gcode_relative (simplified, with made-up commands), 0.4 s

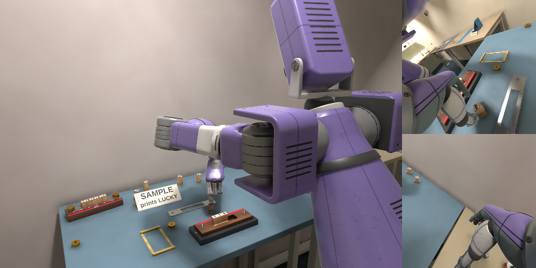R 450 -351 184, 0 0 -100, 100 0 0, 96, tips 15 -12 123, 21 106 124, 4 106 125, -13 107 122. L 430 103 67, 0 0 -100, 83 -56 0, 26, tips 15 -18 124, 15 -75 126, 6 -43 74, -10 -40 66. Base. Camera -358 575 561, 85 -46 -27, -48 -88 -1

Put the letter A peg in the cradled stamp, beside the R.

T2 G91 G1 X2.3 Y2.4 Z-21.4 A0.0 B0.0 C-0.3 S19.7
T2 M100 (thumb) 0.0 -4.7 -0.5
T2 M100 (index) 0.1 2.9 -0.3
T2 M100 (middle) 0.3 -0.3 -0.4
